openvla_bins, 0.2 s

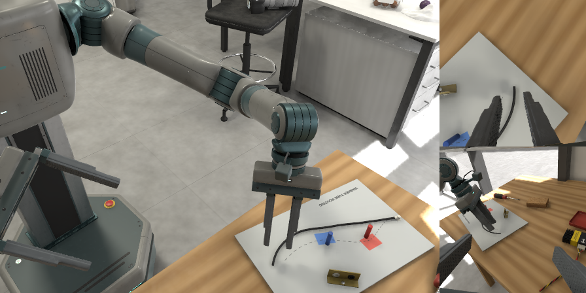R -195 118 589, 89 35 28, -17 84 -51, 128. L 122 194 771, -6 93 37, -98 -11 13, 35. Camera 710, 0 -76 -65

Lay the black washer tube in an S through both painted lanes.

128 128 128 128 128 128 255 127 136 133 128 128 128 69
